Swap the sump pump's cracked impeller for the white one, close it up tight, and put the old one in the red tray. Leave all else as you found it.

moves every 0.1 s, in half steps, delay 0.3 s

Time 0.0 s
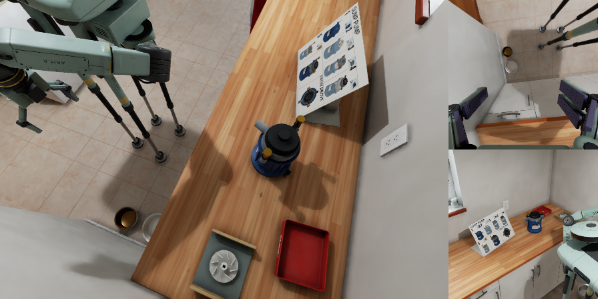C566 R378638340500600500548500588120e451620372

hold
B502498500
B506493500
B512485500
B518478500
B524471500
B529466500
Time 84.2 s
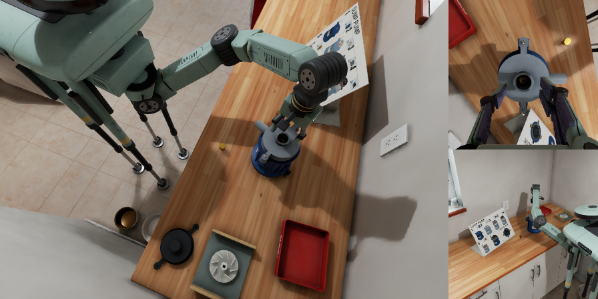C566 R550644329500600500430500571062e507624396

R498536499
R500522500
R500508500
hold
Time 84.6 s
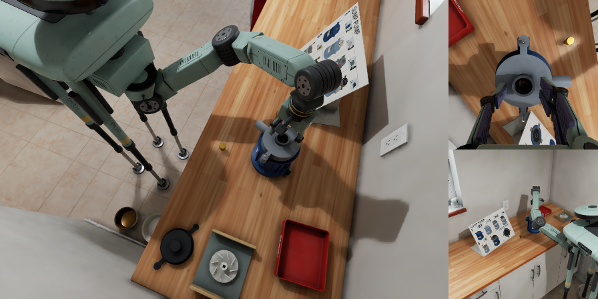C566 R550650328500600500430500571062e508627398

R500500500500500500474
hold
hold
hold
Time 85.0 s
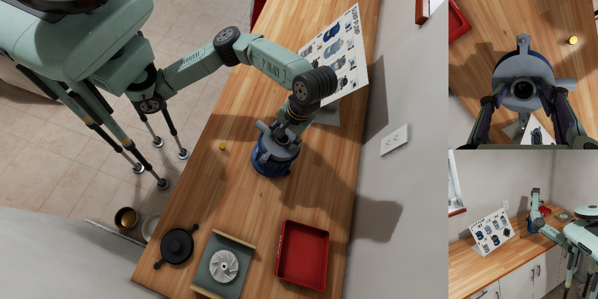C566 R550652329500600500430500571062e508628400

hold
hold
hold
hold
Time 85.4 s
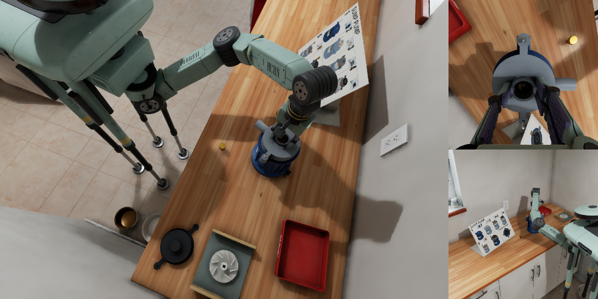C566 R550652329500600500430500571045e508628400

hold
hold
R500480500
R500458500
R498440499
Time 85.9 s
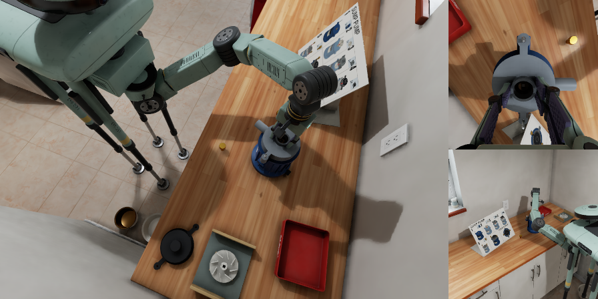C566 R550652329500600500429500571044e508628400

R498438499e481460477
R498448499e477458480
R497462501e480466486
R490480497e488482493
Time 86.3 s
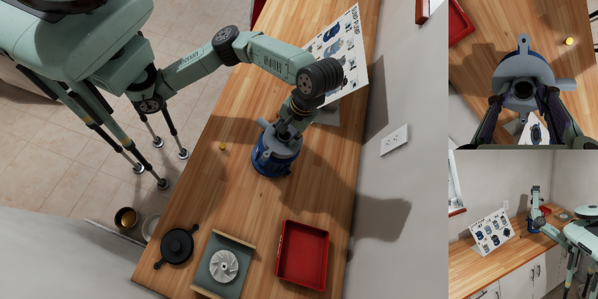C566 R550646329500600500429500571044e507625397

R483490490e494490499
R464496482
R444496473
R425498462
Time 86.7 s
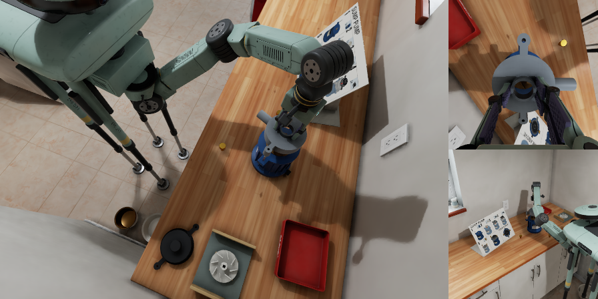C566 R549637328500600500429500571044e503618394

R411498454e499498497
R403500452e502502492
R401500451e502500485
R403498452e501498478
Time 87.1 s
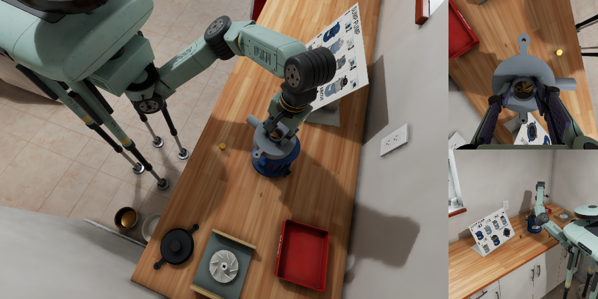C566 R539637323501600500429500571044e502616395

R406498451e503498470
R413500455e503500470
R423506461e503502470
R434520467
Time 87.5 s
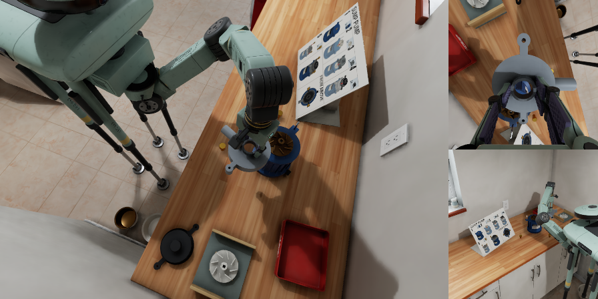C566 R519637313501600500429500571044e502616392

R442538472
R461556480e524536486
R474570485e535552490
R481586489
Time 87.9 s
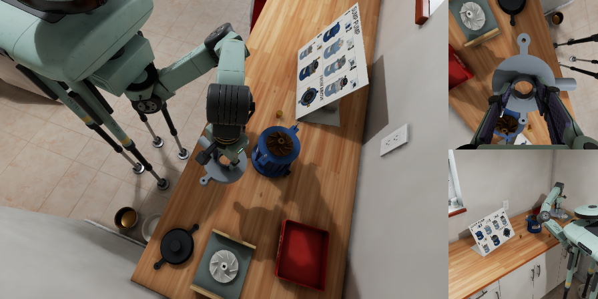C566 R502639304501600500430500571044e503616386

R482596492
R482602492
R483600490
R484600491
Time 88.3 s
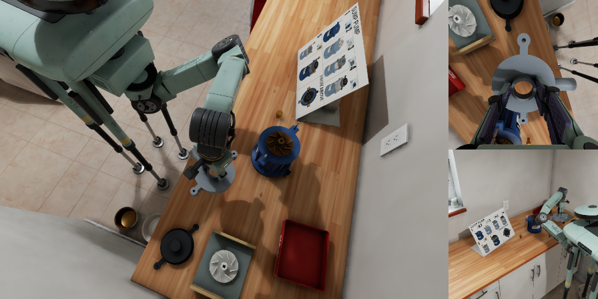C566 R495653301500600500429500571044e508624384

R485586494
R490564497
R497542498
R502526501
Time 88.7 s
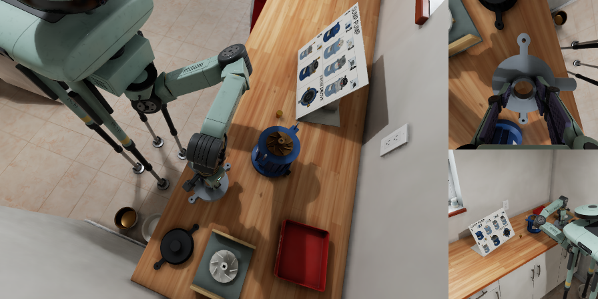C566 R492675299501600501429500571044e512632384

R500520500500502500517
R500510500
R500504500500500500500
hold
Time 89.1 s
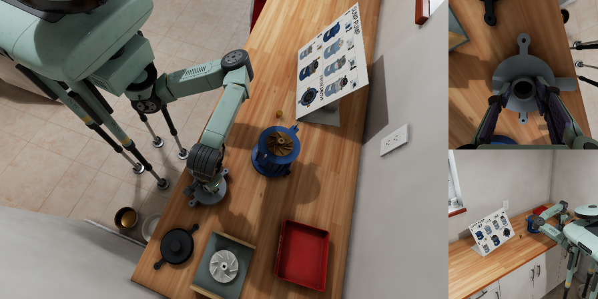C566 R490686298500600500430500571044e514637384

hold
hold
hold
hold
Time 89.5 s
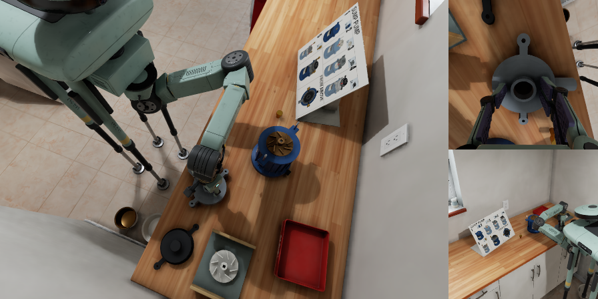C566 R490688298500600500430500571061e514637384

R500478500
R500456500500500500476
R503440502
R509436505
R524432511
R537430519
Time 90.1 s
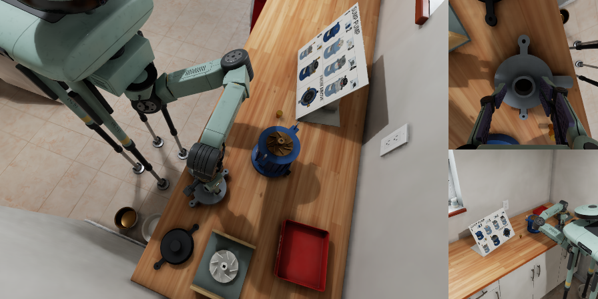C566 R491683298500600500430500571061e514636384

R551426527
R558424531
R563418531
R561420530
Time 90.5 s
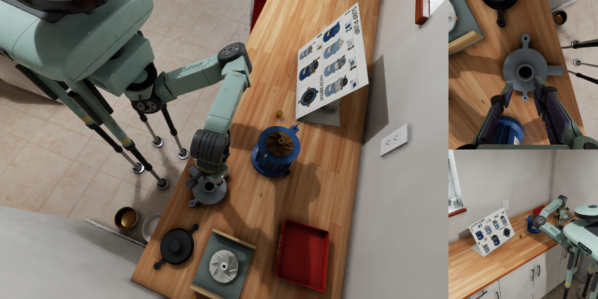C566 R495669301500600500430500571037e511631386

R566432533
R573446537
R583468540
R590482544e493494521
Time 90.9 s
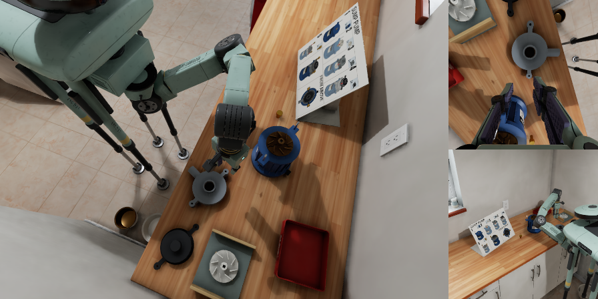C566 R508652307500600500430500571037e509626390

R595496547e491492525
R592498548e494494519
R595500547e497498514
R588502543e497496505
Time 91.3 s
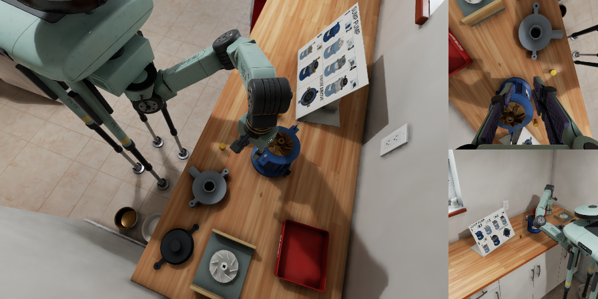C566 R524644315500600500430500571037e508625394

R571502536e497496501
R548502525e498498499
R525500512
hold
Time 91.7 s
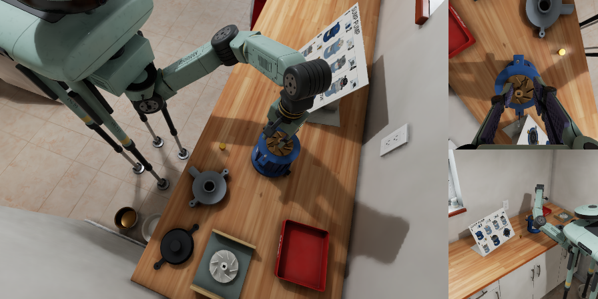C566 R544644325499600500430500571037e507624396

hold
hold
R500516500
R500532500
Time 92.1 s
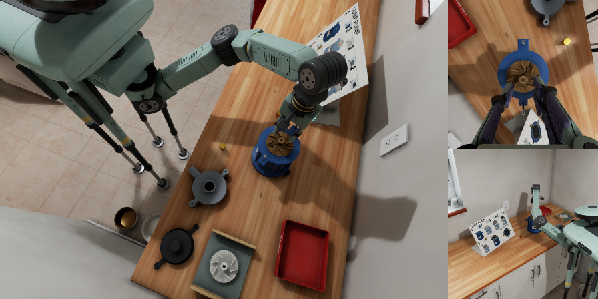C566 R550644329500600500430500571037e507624396

R500542500
R501540498
R500540500500498500500
R500534500
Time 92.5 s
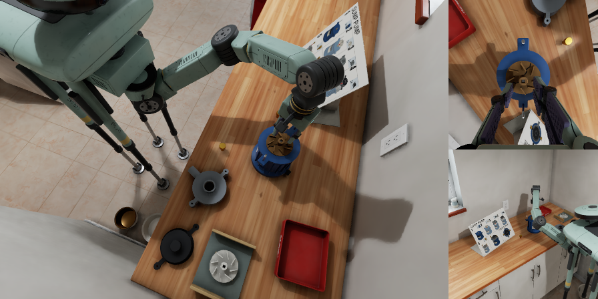C566 R550647329500600500430500571037e507625397

R500522500
hold
hold
R500500500500500500472
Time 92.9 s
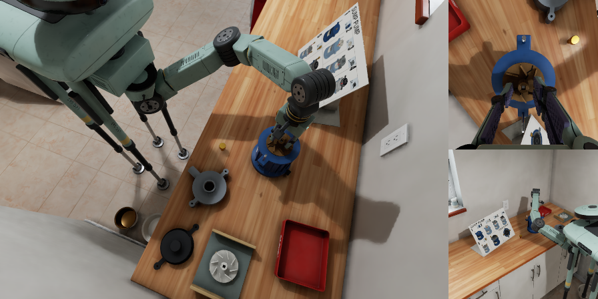C566 R550655328500600500429500571037e508629400

R500500500
hold
hold
hold
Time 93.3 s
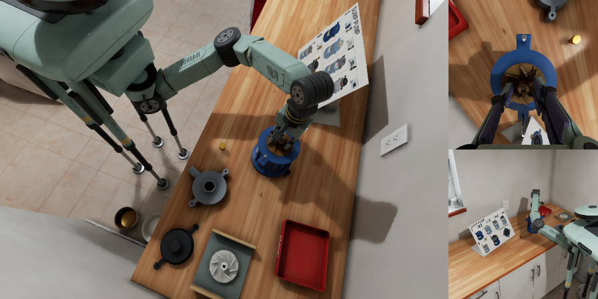C566 R550656328500600500429500571036e509630401

hold
hold
R500500500500500500493
hold
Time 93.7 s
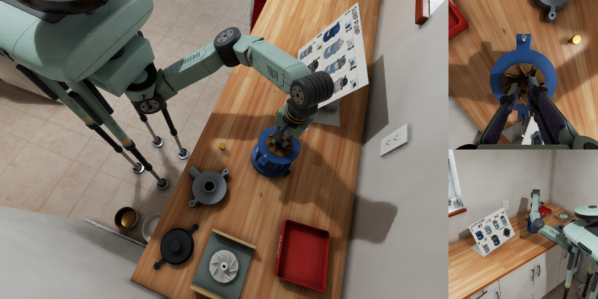C566 R550656328500600500429500571016e509630401

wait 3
R500478500
R500454500
R500440500
R500440500
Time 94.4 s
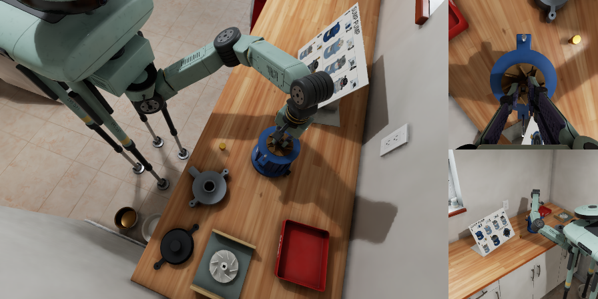C566 R550656328500600500429500571016e509630401

R500442500e483462477
R498450499e479460481
R500470500e485472489
R500490500
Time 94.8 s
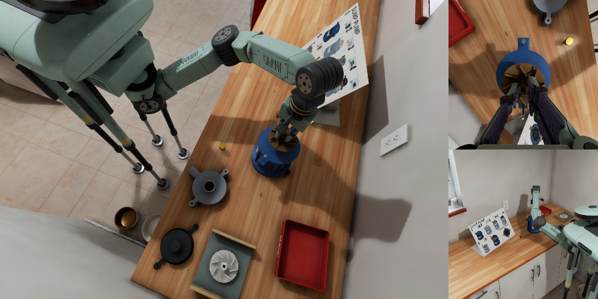C566 R550645329500600500429500571016e507625397

hold
hold
B500500499
B502500493
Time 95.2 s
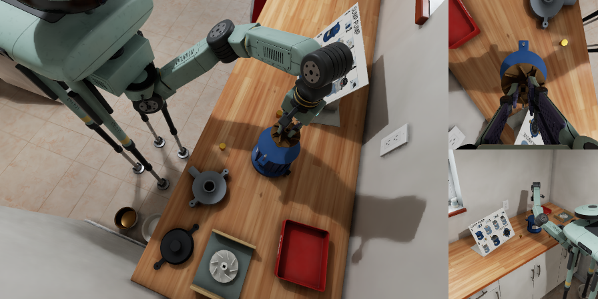C566 R550638328500600500429500571016e504619394

B506500481
B511500466
B515499453
B518499442
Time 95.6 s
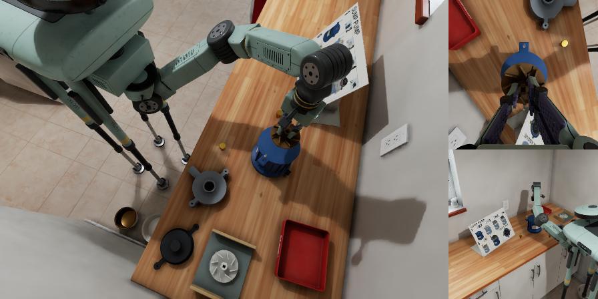C566 R549638326500600500430500572016e504619393

B520498435
B522498428
B523498425
B523498426
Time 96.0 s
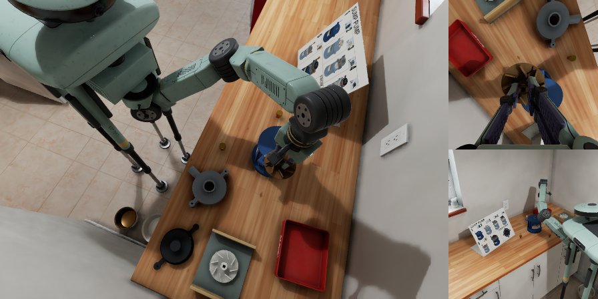C566 R542638299500600500441500581016e506619375

B522498429
B520498436
B517499446
B513499456
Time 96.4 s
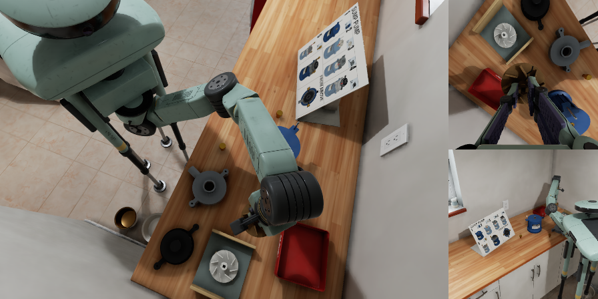C566 R522638261500600500460500592016e504619343

B509500469
B505500483
hold
R502500501
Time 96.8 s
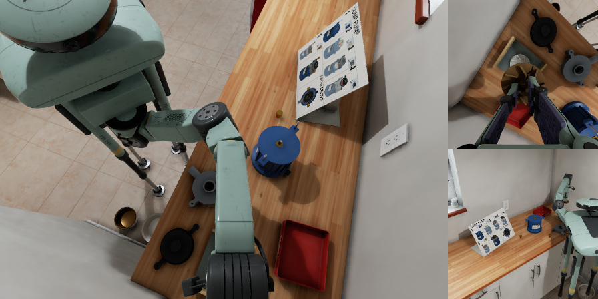C566 R504639238501600500474500597016e497619319

hold
hold
hold
R524500502
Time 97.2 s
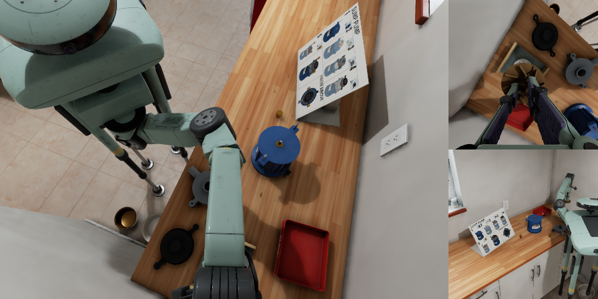C566 R501638235500600500476500597016e496619315

R552500506e500500500
R580504509e499500497
R598506510e498500492
R609510511e497506482
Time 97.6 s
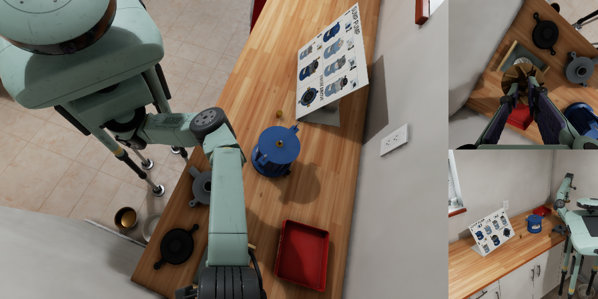C566 R504638236500600500476500597016e496619315

R609514511e495510472
R607528510e498520467
R602542510e504526465
R592558509
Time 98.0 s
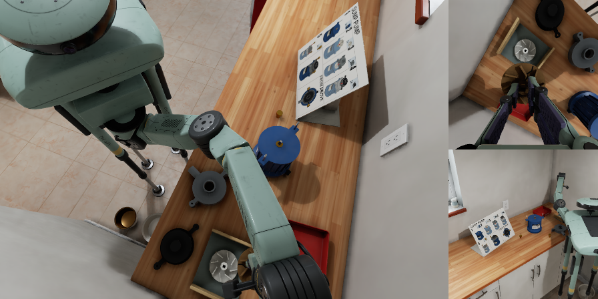C566 R525640238499600500476500597016e495620313

R585570509
R575582506
R568588506
R560588504
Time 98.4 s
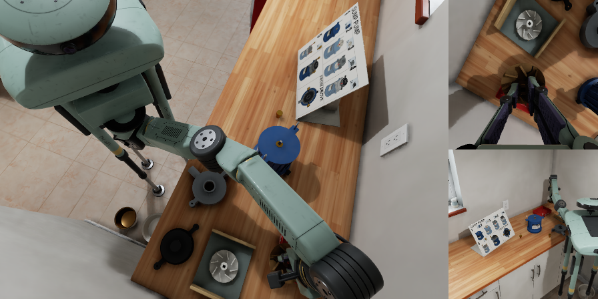C566 R545650240499600500476500597016e496625306

R555584504
R540564502
R527542501500500500500
R518524501
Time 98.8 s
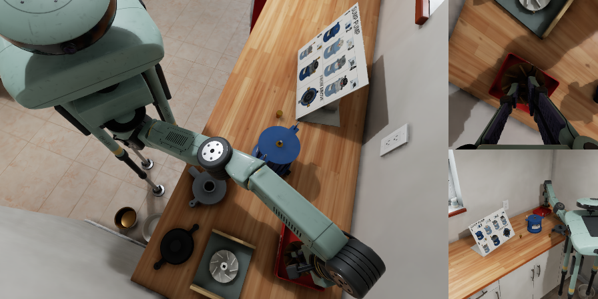C566 R559668241500600500476500597016e499635303

R511514501
R509512500
R509508500
R507500499498500499500
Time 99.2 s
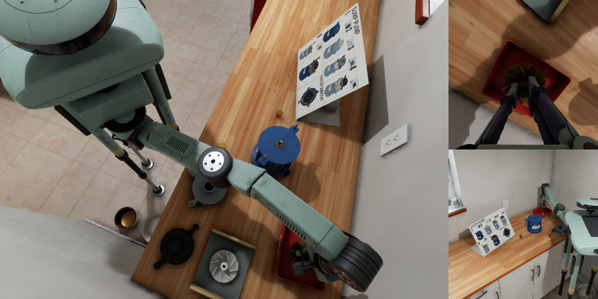C566 R564676242500600500476500597016e499641299

R504490500499500497500
R503488502499500497500
R500494500
hold
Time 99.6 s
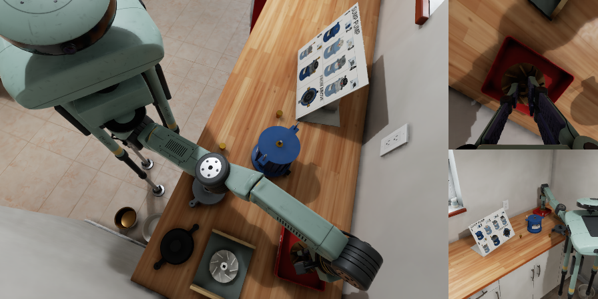C566 R566677242500600499476501597016e497642295

hold
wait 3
R499502502
hold
hold
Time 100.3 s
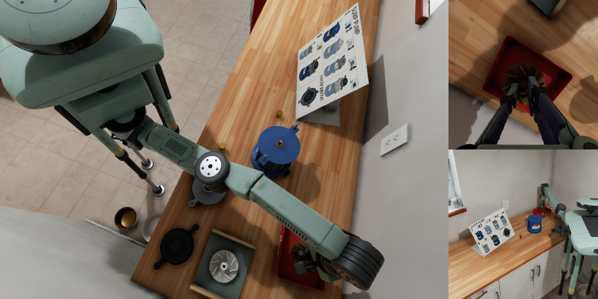C566 R566676242501600499476501597016e497641295

hold
hold
R508512507
R516526512
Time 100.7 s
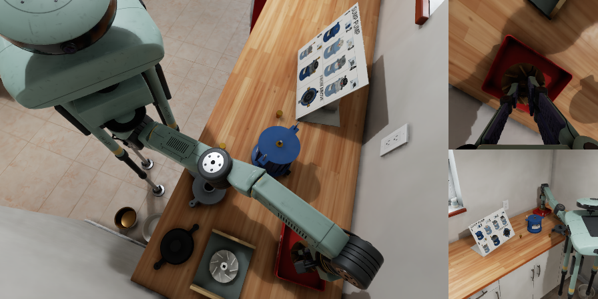C566 R566676242501600499476501597016e499641298

R515540511501500503500
R505546503
R500544500
R502538501
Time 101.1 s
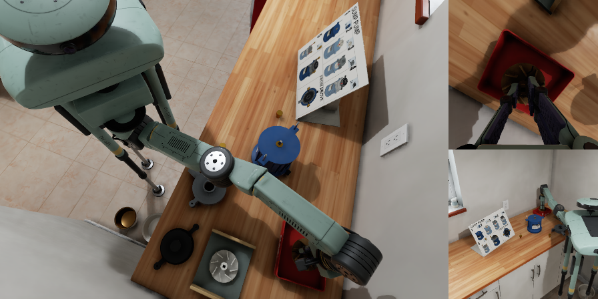C566 R568680244501600499476501597016e500642299

R500528500
R498520499500500500521
R500510500
hold
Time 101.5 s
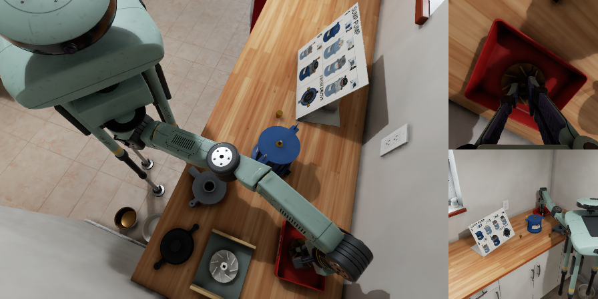C566 R569689244500600500476500597016e504646304

hold
hold
hold
hold
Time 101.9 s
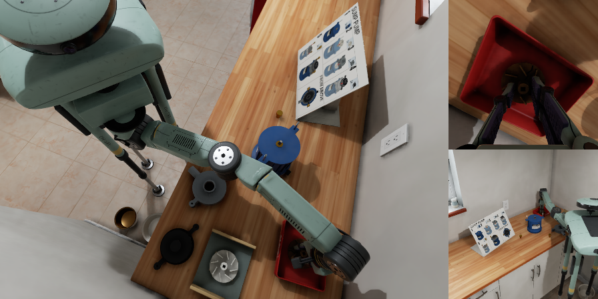C566 R568691244500600500476500597036e505647306

hold
R497486501
R493470501500502500500
R479456497500506500500
R465454494500510500500
R449462492500514500500
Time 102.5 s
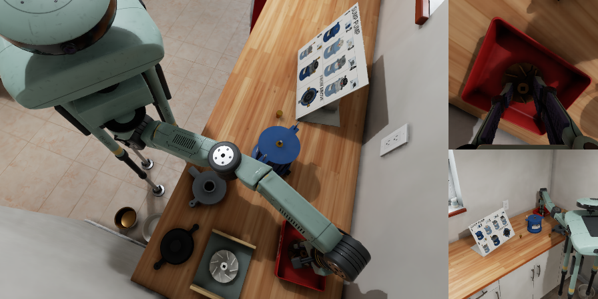C566 R568689244500600500476500597037e505647306

R436472491500516500500
R419480488499522502500
R406482488501526503500
R396482484501528503500
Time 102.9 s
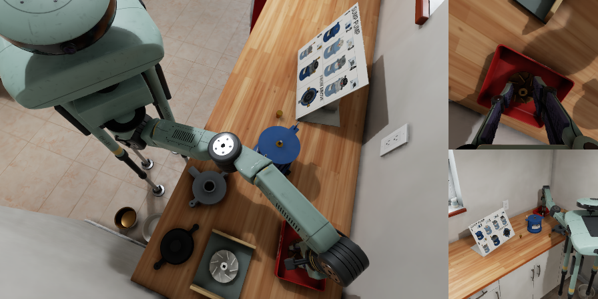C566 R560680242501600500484500599037e505642310

R393482483501528503500
R390482483499528502500
R392480484499528502500
R402482486501526503500
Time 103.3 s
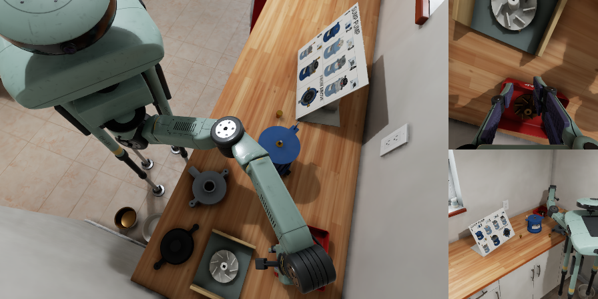C566 R540677240501600500502500600037e507637320

R413486487501524503500
R433490489501518503500
R449494492502514501500
R454496492500512500500
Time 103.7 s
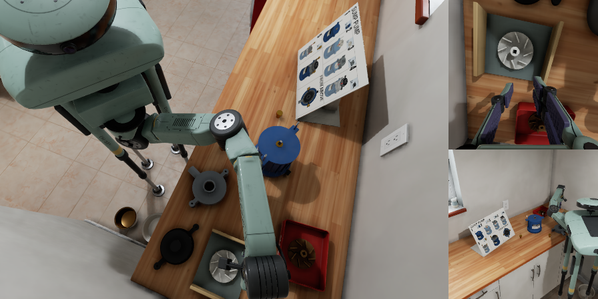C566 R518673237501600500522500598037e507634324

R457500491499512502500
R462510494499510502500
R468522496502508501500
R483532497500506500500
